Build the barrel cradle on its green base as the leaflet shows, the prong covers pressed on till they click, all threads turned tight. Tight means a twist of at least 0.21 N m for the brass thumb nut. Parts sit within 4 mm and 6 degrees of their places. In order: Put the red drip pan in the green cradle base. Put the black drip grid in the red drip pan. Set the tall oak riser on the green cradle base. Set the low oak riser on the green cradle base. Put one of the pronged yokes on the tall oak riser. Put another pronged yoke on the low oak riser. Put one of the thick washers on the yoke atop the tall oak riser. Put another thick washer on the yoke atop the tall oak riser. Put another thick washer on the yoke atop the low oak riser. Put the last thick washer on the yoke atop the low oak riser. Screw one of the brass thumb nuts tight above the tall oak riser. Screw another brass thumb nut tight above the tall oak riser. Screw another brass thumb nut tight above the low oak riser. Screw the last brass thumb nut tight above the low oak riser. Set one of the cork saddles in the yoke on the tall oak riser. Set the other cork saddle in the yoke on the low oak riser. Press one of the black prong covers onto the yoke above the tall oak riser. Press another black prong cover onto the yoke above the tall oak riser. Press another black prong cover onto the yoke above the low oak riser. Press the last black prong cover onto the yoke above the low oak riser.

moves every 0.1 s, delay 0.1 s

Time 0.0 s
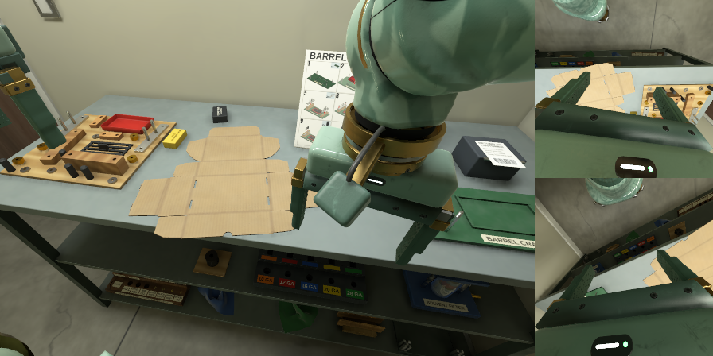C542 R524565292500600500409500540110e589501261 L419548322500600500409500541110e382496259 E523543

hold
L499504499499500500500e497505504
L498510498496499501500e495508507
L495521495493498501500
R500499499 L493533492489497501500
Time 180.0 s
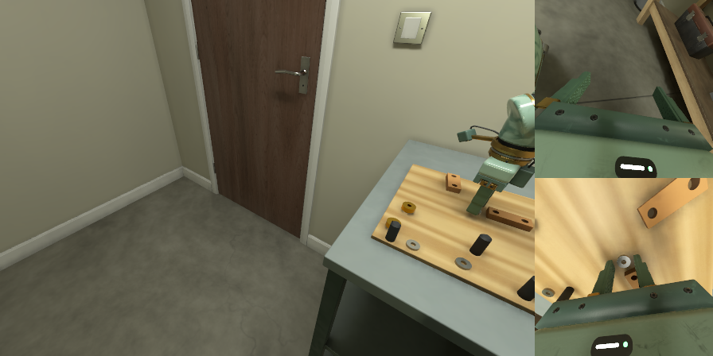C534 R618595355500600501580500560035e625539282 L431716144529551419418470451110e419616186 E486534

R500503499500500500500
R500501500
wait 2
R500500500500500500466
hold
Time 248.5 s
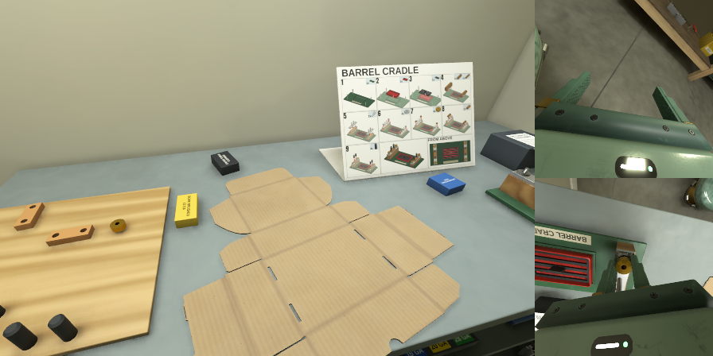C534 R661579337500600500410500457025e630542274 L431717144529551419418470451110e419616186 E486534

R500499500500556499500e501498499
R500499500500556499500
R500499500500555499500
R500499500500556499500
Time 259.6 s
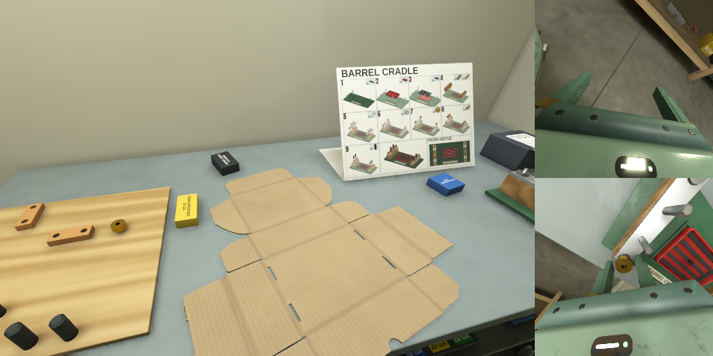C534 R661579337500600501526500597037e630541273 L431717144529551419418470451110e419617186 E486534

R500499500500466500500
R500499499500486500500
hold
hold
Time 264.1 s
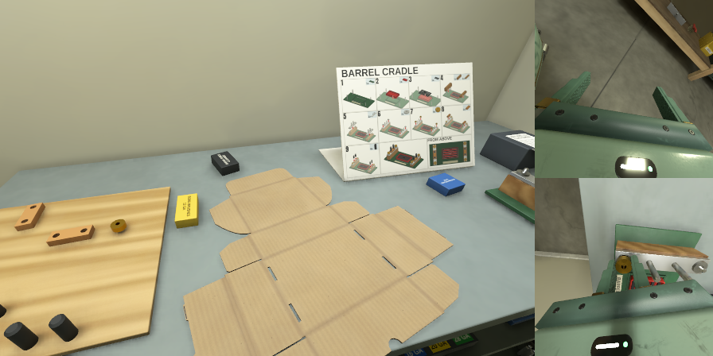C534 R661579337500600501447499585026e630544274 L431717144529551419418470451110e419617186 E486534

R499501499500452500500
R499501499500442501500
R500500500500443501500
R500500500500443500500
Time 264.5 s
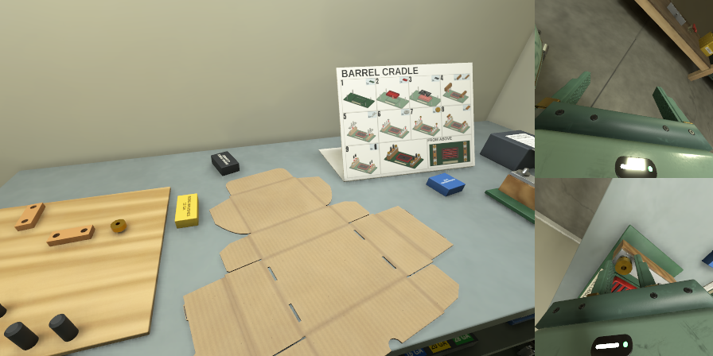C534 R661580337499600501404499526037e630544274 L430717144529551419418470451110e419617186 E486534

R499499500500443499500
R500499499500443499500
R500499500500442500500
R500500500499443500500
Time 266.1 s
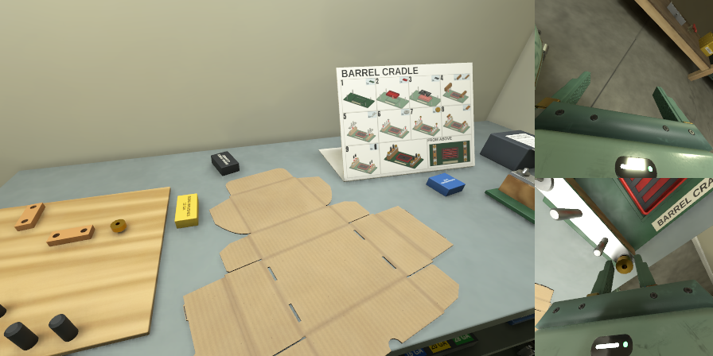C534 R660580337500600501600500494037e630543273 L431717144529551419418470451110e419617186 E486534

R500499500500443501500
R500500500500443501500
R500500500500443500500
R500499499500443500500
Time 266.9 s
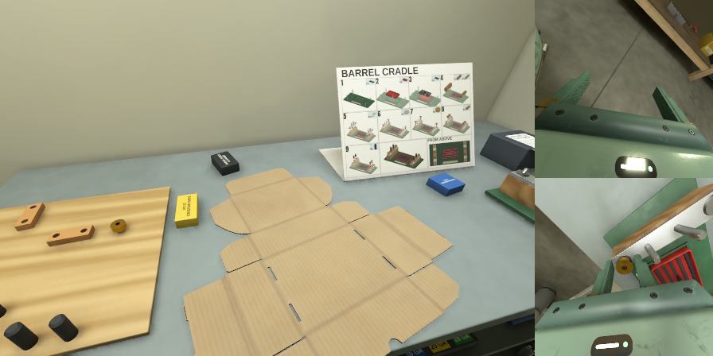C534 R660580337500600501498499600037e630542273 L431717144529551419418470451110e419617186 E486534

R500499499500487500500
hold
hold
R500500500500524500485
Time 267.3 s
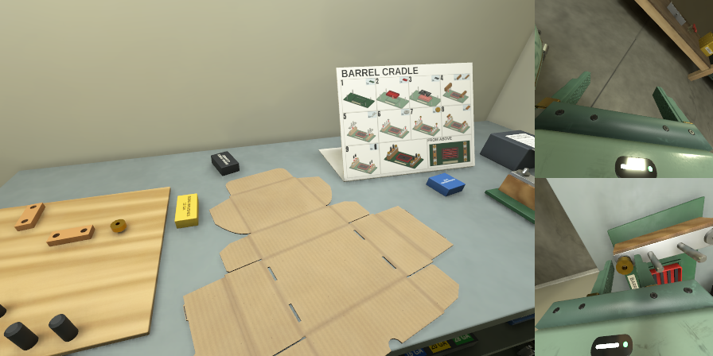C534 R661580337500600501486499599037e631542273 L431717144529551419418470451110e419617186 E486534

R500500500500547500500
R499500500500556500500
R500499499500558500500
R500499499500558500500
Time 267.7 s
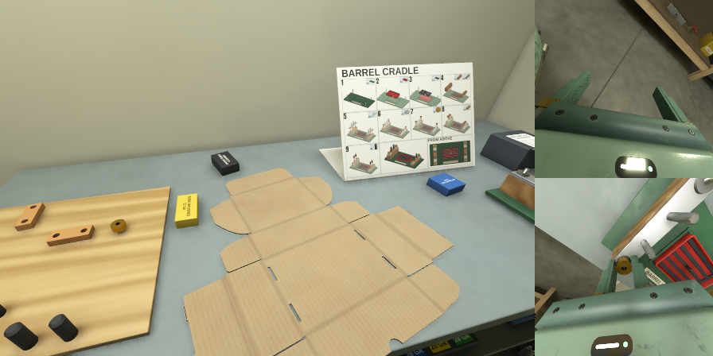C534 R660580337500600501557500582026e630542273 L430717144529551419418470451110e419617186 E486534

R500499499500557500494
R500499498500557500500
R499499498500557500500
R499499498500558500500e502499497
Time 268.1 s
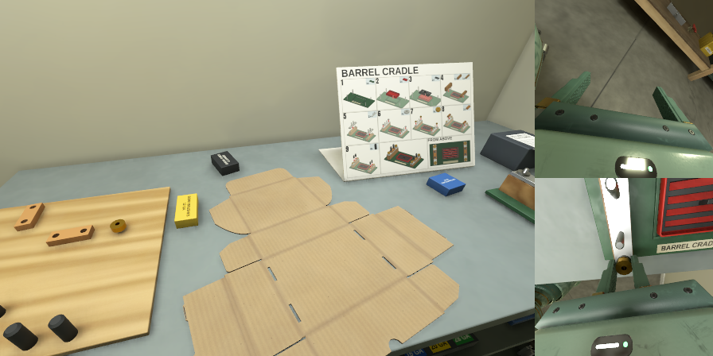C534 R661580337499600501599500513026e630543274 L430717144529551419418469451110e419617186 E486534

R499499498500558500500
R499499498500557500500
R498499498499557500500
R498499498500558500500
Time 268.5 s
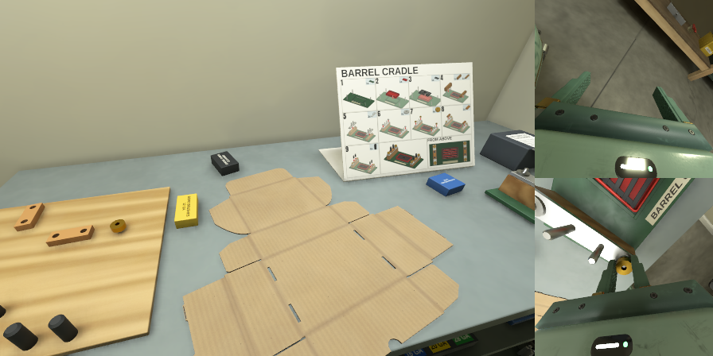C534 R661580337500600501576501435026e630543273 L430717144529551419418469451110e419617186 E486534

R498499498500558500500
R498499498500557500500
R498499498500557501500
R497499499500557501500
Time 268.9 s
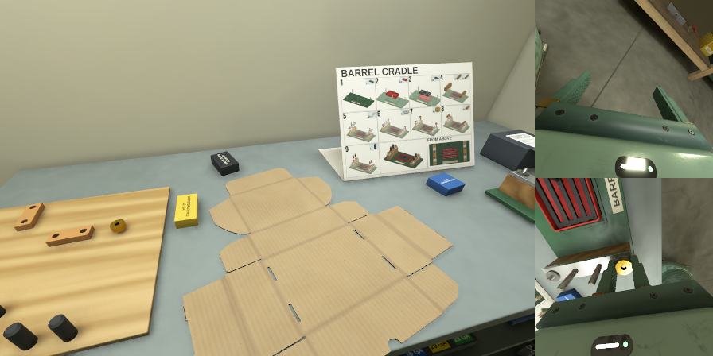C534 R661580337500600501503501400026e630543273 L430717144529551419418469451110e419617186 E486534

R497499499500558501500
R497499499500557501500
R497499499500557501500
R498499500500557500500
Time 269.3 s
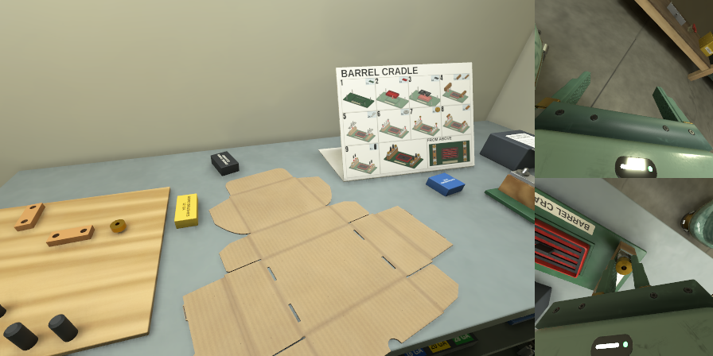C534 R661580337500600501428501431026e630544274 L430717144529551419418470451110e419617186 E486534

R498498500500558500500
R498498500500557500500
R498498500501557500500e501499499
R498498500501557500500
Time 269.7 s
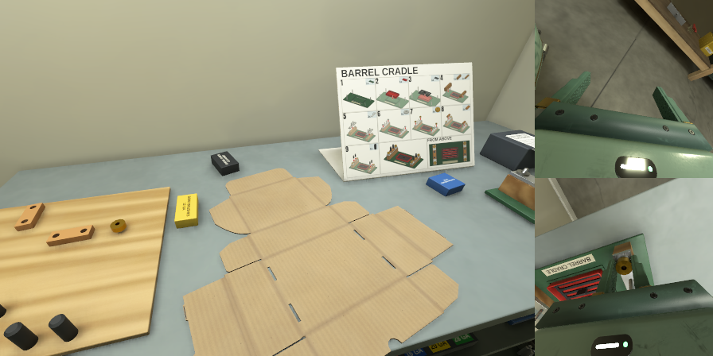C534 R661580337500600500400500507026e630545274 L430717144529551419418470451110e419617187 E486534

R499498500500558500500
R499498500500557500500
R499498501501553500500
R499498500501534500500
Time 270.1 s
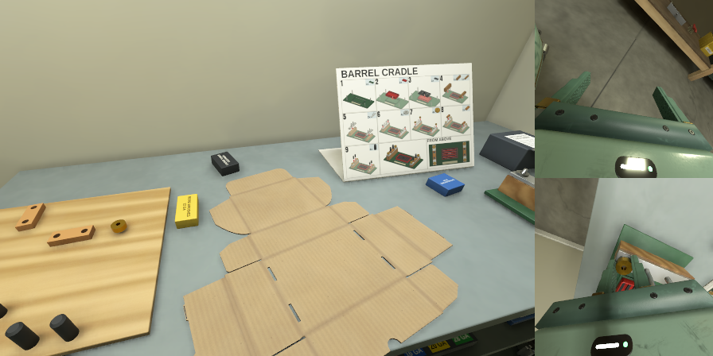C534 R660581337500600500437500578026e630545274 L430717144529551419418470451110e420617187 E486534

R500498500501513500500
hold
R500498500500500500500
hold
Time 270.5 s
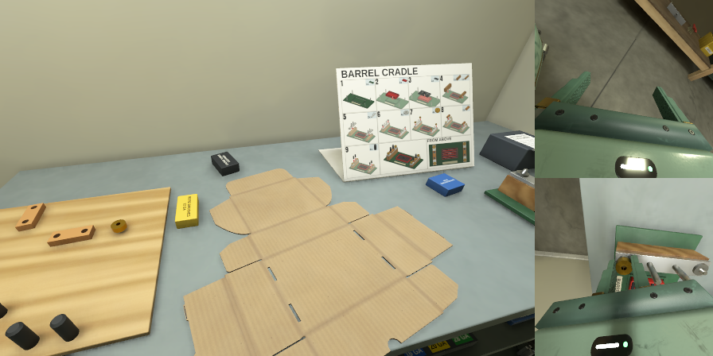C534 R660581337499600500447499585026e630545275 L430717144529551419418470451110e420617187 E486534

hold
R500499500
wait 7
R500499500500496500511
R500499500500477500500
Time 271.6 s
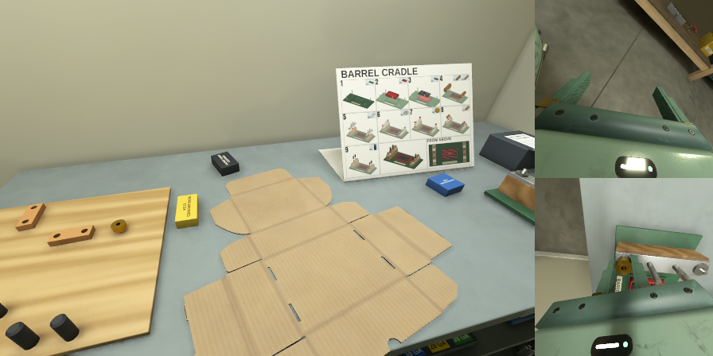C534 R660581337499600500445499583037e630545275 L430717144529551419418470451110e420617187 E486534

R500499500500456500500
R500499499500446500500
R500499499500444500500
R500499499500444500500
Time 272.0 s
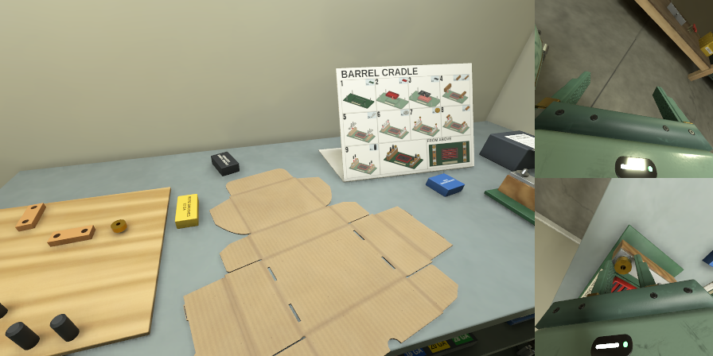C534 R660580337500600500404500528037e630545274 L430717144529551419418470451110e420617187 E486534

R500499500500443500500
R500500499500444500500
R500500499500444500500
R500500499500444500500
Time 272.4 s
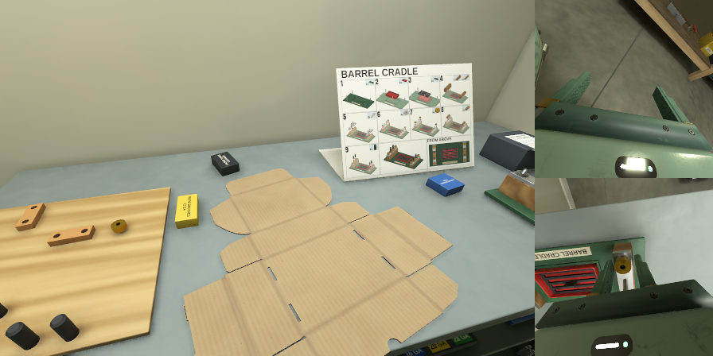C534 R660580337500600500415500448037e630544274 L430717144529551419418470451110e420617187 E486534

R500500500500444500500
R500499500500443500500
R500499500500443500500
R500499500500444500500
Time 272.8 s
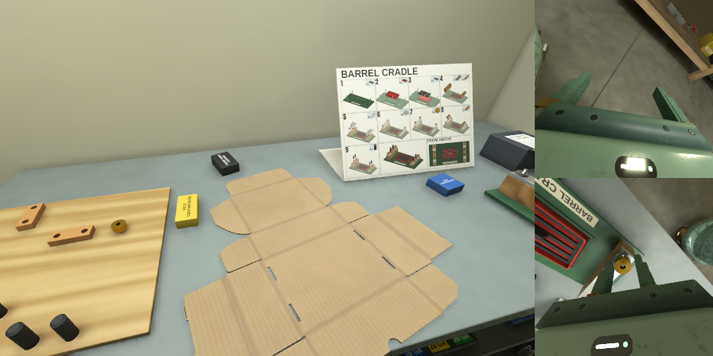C534 R660580337500600501480501402037e630544274 L430717144529551419418470451110e420617187 E486534

R500500499500444500500
R500500499500443500500
R500500499500443500500
R500499500500443500500
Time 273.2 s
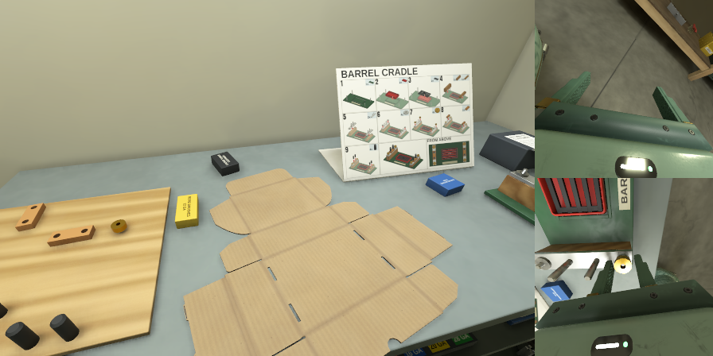C534 R660581337500600501558501419037e631543273 L430717144529551419418470451110e420617187 E486534

R500499500500444500500
R500499500500444500500
R500500499500444500500
R500500499500444500500
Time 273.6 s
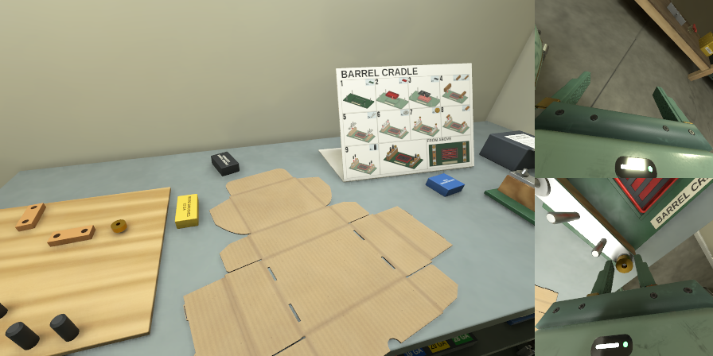C534 R660581337500600501599500488037e631543273 L430717144529551419418470451110e420617187 E486534

R500500500500444500500
R500499500500444500500
R500499499499447500500
R500500499499466500500
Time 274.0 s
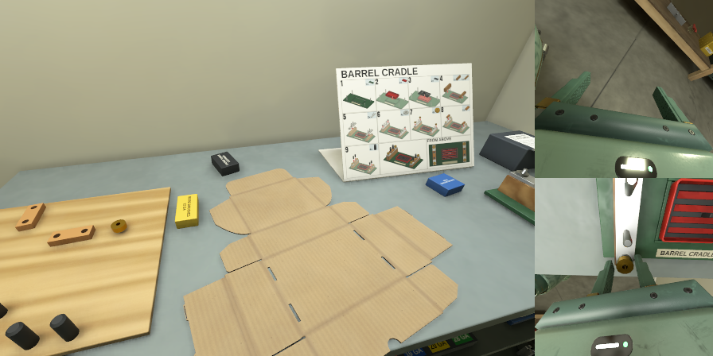C534 R660580337500600501578499563037e631543273 L430717144529551419418470451110e420617187 E486534

R500500500500487501500
hold
R500499500500500500500
hold
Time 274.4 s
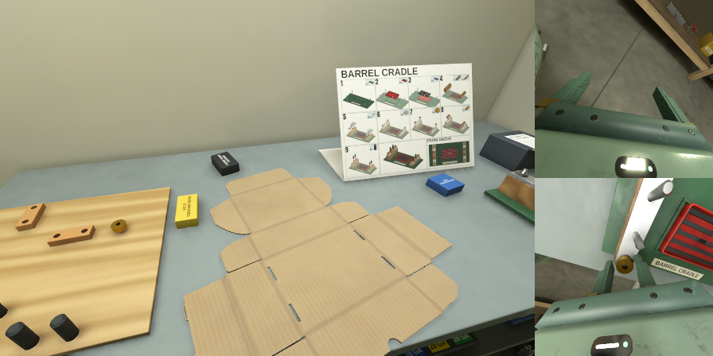C534 R660581337500600500570500572037e630543273 L430717144529551419418470451110e420617187 E486534

hold
R500500499500522500485
R500500499500544500500
R500499500500554500500
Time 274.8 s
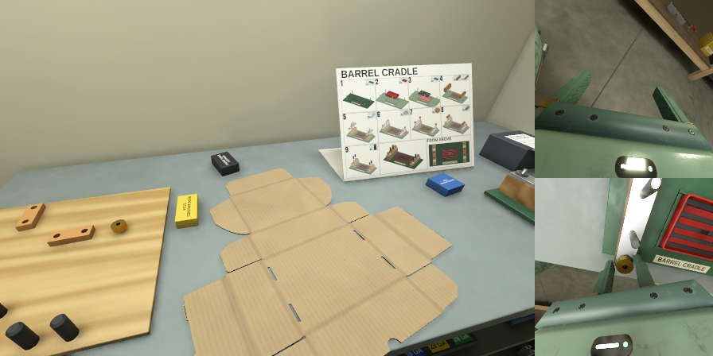C534 R661581337500600500588500547026e630543273 L430717144529551419418469451110e420617187 E486534

R498499499500554500500
R499499499500554500500
R499499499500554500494
R499499499500554499500
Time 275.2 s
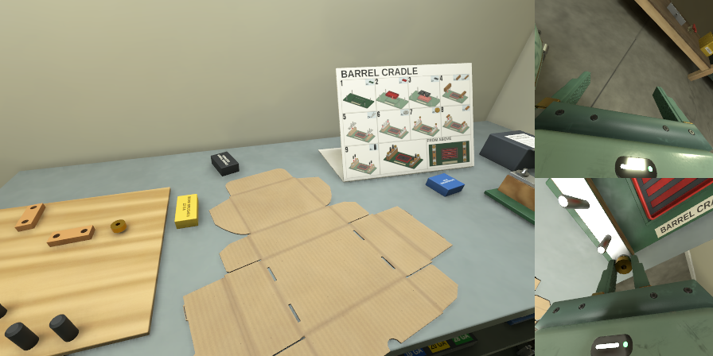C534 R661581337499600501596501471026e630543274 L430717144529551419418470451110e420617187 E486534

R499499499500554499500
R499499499500555500500
R499499498500554500500
R499499498500555500500
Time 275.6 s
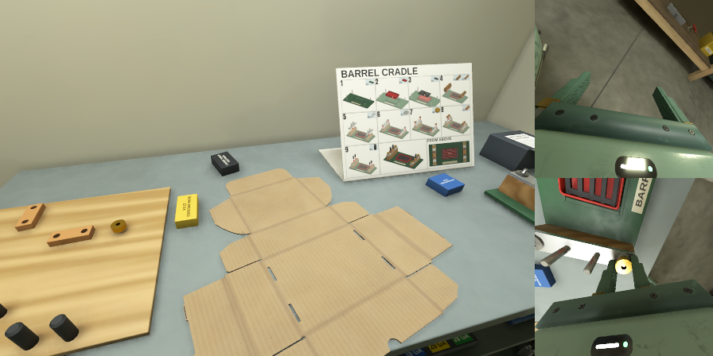C534 R660581337500600501548501412026e630544273 L430717144529551419418469451110e420617187 E486534

R499499498500555500500
R499498498500554500500
R499498498500554500500
R499498498500554500500
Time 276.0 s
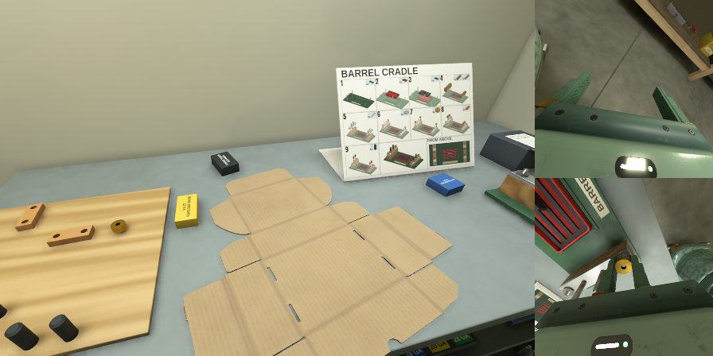C534 R660581337500600501471501404026e630545273 L430717144529551419418469451110e420617187 E486534

R499498498500554500500
R499498498500555500500
R499498498500555500500e501498499
R499498498500554500500
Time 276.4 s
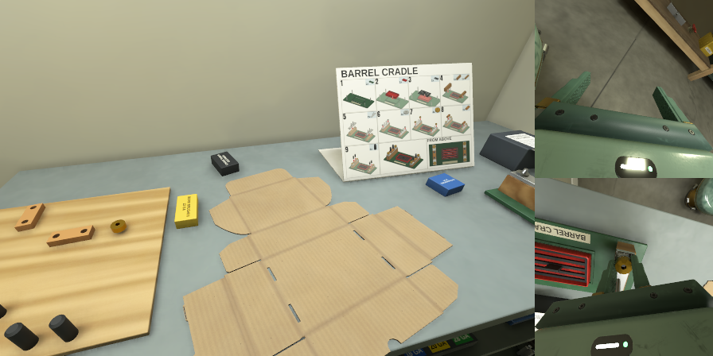C534 R660581337500600501412500453026e630545274 L430717144529551419418469451110e420617187 E486534

R499498497500554500500
R499498497500555500500
R499498497500551500500
R499498497500532500500
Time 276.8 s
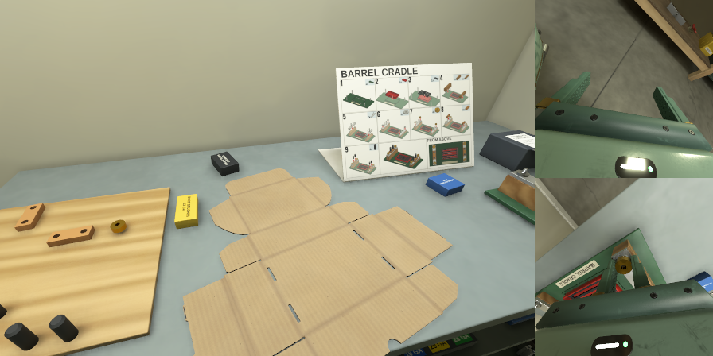C534 R661581337500600501404500527026e630545274 L430717144529551419418469451110e420617187 E486534

R499498498500513501500
R499498498500504501500
hold
R499498498
